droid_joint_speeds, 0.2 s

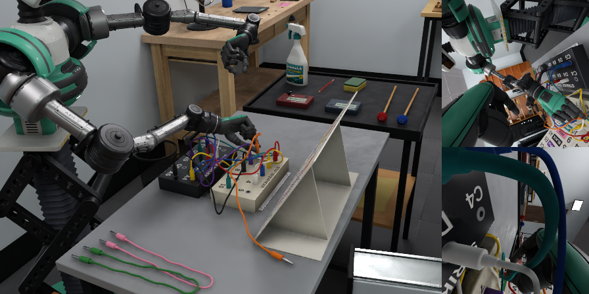R joints 52 15 -77 81 -10 -50 12, 601 37 880, 73 -36 -59, 48 87 7, 2, tips 15 35 124, 16 59 126, 6 45 63, -10 43 55, -22 42 51. L joints 95 30 -120 30 0 110 -6, 562 202 1074, 26 -86 -43, 95 30 -1, 8, tips 15 -30 124, 15 -63 125, 6 -43 74, -10 -40 66, -22 -39 59. Torso joints 314. Base. Camera 580 -1249 1550, -6 89 -46, 100 3 -7

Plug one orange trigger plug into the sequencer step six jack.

[0.04, 0.00, -0.01, 0.02, 0.12, -0.05, -0.10, 0.96, -0.001, -0.017, 0.003, -0.002, 0.013, 0.002, 0.000, 0.000, 0.000, 0.000, 0.000, 0.000, 0.000, 0.000, 0.000, 0.01, 0.01, 0.00, 0.03, 0.00, -0.01, 0.00, 0.91, 0.000, 0.000, 0.000, 0.000, 0.000, 0.000, 0.000, 0.000, 0.000, 0.000, 0.000, 0.000, 0.000, 0.000, 0.000, 0.000, 0.000, 0.000, 0.00]
